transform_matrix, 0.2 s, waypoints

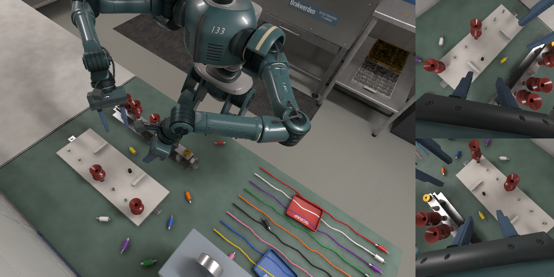R 534 -22 155, 24 43 -87, 86 -50 0, 50. L 533 129 155, 26 -42 -87, -85 -52 0, 50. Base. Camera 780 478 834, -49 -29 -82, -61 78 9
right matrix: 0.439 0.865 0.245 0.534 0.752 -0.502 0.427 -0.022 0.492 -0.003 -0.870 0.155; gripper: 0.050
left matrix: 0.458 -0.851 0.255 0.533 -0.739 -0.524 -0.422 0.129 0.493 0.005 -0.870 0.155; gripper: 0.050
base: 0.000 0.000 0.000

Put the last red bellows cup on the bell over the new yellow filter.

right matrix: 0.463 0.846 0.266 0.580 0.732 -0.534 0.423 -0.008 0.500 -0.001 -0.866 0.144
left matrix: 0.489 -0.828 0.275 0.577 -0.717 -0.561 -0.414 0.150 0.497 0.006 -0.868 0.145
